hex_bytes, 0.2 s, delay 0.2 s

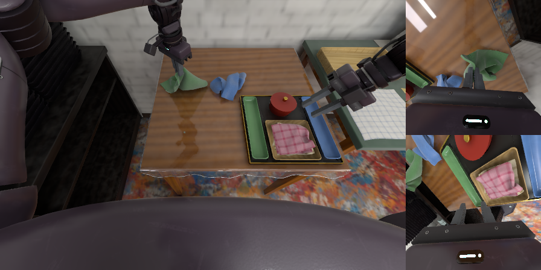R 322 376 307, -55 84 0, 75 49 -43, 36. L -88 401 502, 4 100 7, -75 -2 66, 3. Base. Head 0 60. Camera 1250, 0 87 50, 100 0 0

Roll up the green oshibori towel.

7C876881B8C1771966AD58087C56647EE7738BEF6F800800800800800
